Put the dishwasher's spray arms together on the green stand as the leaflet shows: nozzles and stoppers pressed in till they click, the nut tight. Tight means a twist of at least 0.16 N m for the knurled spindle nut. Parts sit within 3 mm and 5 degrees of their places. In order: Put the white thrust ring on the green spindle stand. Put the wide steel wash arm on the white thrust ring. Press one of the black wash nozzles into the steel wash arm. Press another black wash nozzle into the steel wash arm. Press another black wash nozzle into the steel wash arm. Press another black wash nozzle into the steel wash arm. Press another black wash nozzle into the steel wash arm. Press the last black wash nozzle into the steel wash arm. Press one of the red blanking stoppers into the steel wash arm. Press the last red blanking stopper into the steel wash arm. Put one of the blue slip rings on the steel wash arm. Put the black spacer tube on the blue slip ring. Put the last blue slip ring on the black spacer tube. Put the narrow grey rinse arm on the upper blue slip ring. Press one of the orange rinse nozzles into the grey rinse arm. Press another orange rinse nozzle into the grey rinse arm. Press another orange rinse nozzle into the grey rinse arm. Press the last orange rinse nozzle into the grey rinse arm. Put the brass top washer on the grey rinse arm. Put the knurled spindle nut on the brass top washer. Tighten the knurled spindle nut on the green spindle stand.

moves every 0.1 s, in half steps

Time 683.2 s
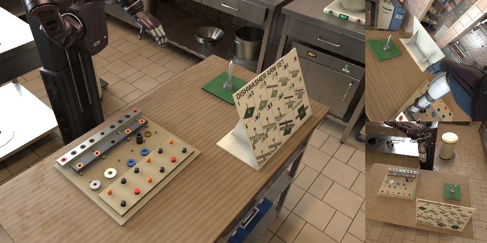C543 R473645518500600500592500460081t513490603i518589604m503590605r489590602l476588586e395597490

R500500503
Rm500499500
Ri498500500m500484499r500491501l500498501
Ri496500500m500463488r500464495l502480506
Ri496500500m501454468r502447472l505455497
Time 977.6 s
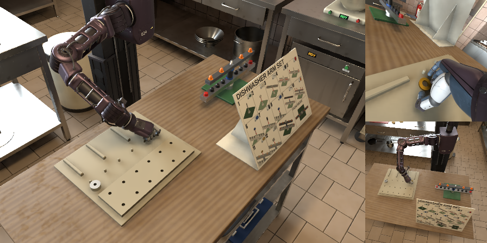C543 R468725476508595530599497484028t513512591i513567592m505536562r492534555l482533550e395655501

R500442503500518500500
R499438504500528500500
R499436504500532500500
R500440503500534500500
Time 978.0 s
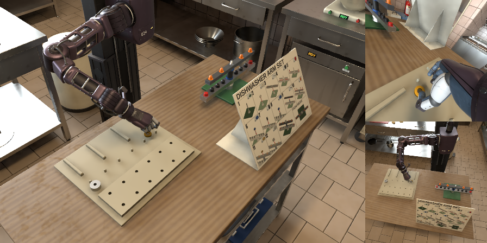C543 R468713477513595528595497469027t513512591i513567592m505536562r492534555l482533550e387656506

R500444503500534500500
R500450503500534500500
R500458503500536500500
R500468503500536500500
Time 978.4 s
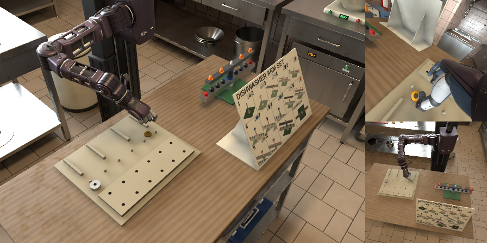C543 R468703476519595524585497447027t513512591i513567592m505536562r492534555l482533550e382657510

R500478503500536500500
R500490503501536498500
R502508501503538500500
R502526501500538500500
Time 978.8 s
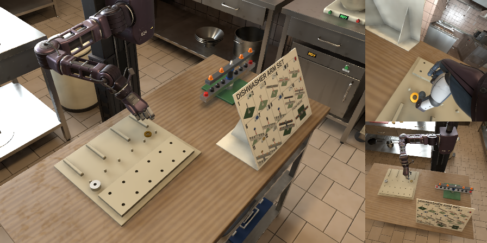C543 R468701476525595519568497427027t513512591i513567592m505536562r492534555l482533550e379657512

R503552502500534500500
R503570502500528500500
R500572503500518500500
R500562503
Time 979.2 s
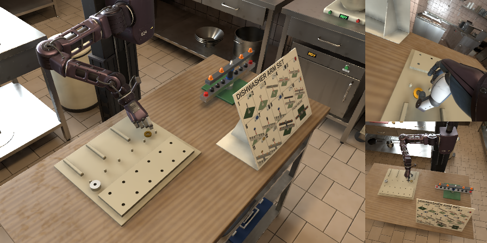C543 R468713476528595514553497415027t513512591i513567592m505536562r491534555l482533550e381656511

R500538503500504500500
hold
hold
hold
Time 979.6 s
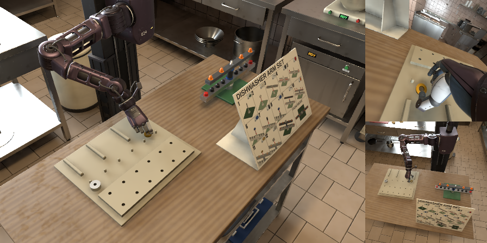C543 R468717476528595513552497414027t513512591i513567592m505536562r491534555l482533550e382657510

hold
hold
R501500498
hold
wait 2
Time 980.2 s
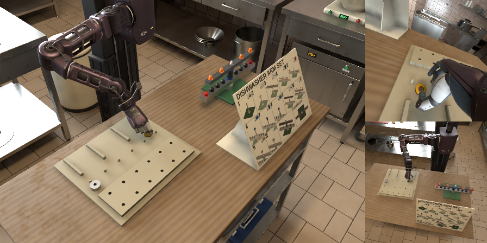C543 R468718476528595513552497414027t513512591i513567592m505536562r492534555l482533550e382656510

R502520501
R502538501
R502542501
R502532501
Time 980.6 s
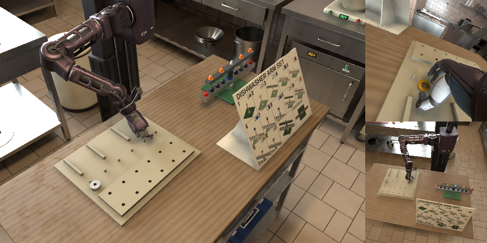C543 R468724476528595513552497414027t513512591i513567592m505536562r492534555l482533550e384656508

R502518501
hold
R500504503
hold
Rt500499500r500500501
Rt501504500i501495500
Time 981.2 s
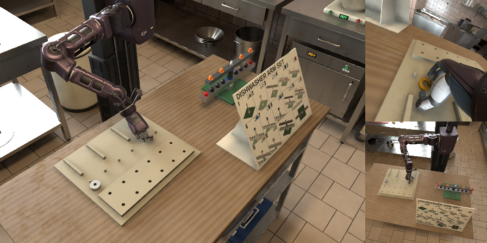C543 R468725476528595513552497414027t513512590i513567592m505536562r492534555l482533550e385656508

hold
Ri500495500
Rt500503500i500495500
Ri501495500
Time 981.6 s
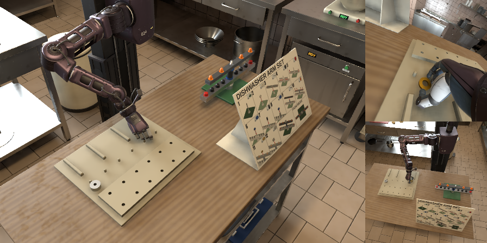C543 R468725476528595513551496414020t514516590i514561592m505536562r492534556l482533550e385656508

Rt499500500i501495500
Rt499496500i500495500
Ri500495500
Ri501495500
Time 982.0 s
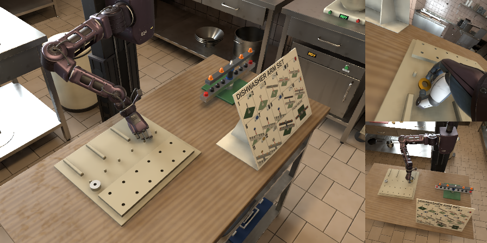C543 R468725476528595513551496414018t513515590i514555592m505536562r492534556l482533550e385656508

Ri501495500
Ri501495500
Rt500500501i500499499
Rt500503500i500498498m500500499r500500499l501500499
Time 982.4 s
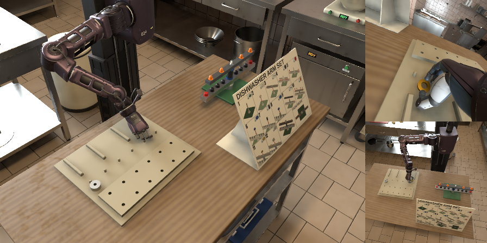C543 R468725476528595513551496414017t513514590i515551592m505536562r492534556l482533550e385656508

Rt500504500i500497498m500500497r500500497l501500498
R503492502t500505499
R502474501i501495499m500500497l500500498
R508454506i501494497m500500497r500500498l500500498
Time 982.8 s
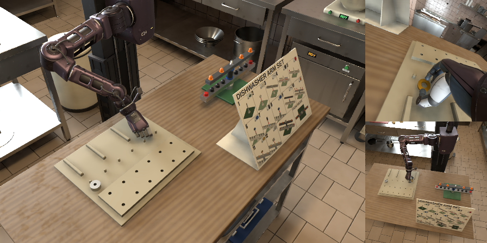C543 R468722476528595513551497414015t514517591i515552593m505536559r492534553l482533548e384656508

R517440517t499504498i501492496r500500498
R533430533m500500497r500500498l500500498
R546424543t499502499i501493497r500500498
R556424553i501494497m500500498r500500498l500501498
